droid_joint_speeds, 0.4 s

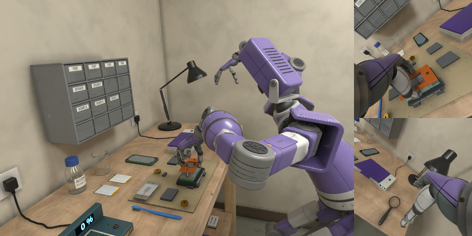R joints 64 126 -1 99 125 -78 6, 377 -423 313, 0 0 -100, 100 0 0, 96, tips 15 -12 123, 21 106 124, 4 106 125, -13 107 122. L joints 135 64 -87 133 69 -81 66, 469 174 76, 0 0 -100, -100 10 0, 51, tips 15 -13 124, 24 -79 126, 7 -79 125, -10 -43 55. Torso joints 315. Base. Camera 248 986 497, 30 -92 -26, -96 -29 -8

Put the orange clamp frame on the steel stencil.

[0.00, 0.00, 0.00, 0.00, 0.00, 0.00, 0.00, 0.00, 0.000, 0.000, 0.000, 0.000, 0.000, 0.000, 0.000, 0.000, 0.000, 0.000, 0.000, 0.000, -0.05, 0.03, 0.00, 0.00, -0.02, 0.07, 0.00, 0.62, 0.000, 0.000, 0.000, 0.000, 0.000, 0.000, 0.000, 0.000, 0.000, 0.000, 0.000, 0.000, 0.000, 0.000, 0.000, 0.000]
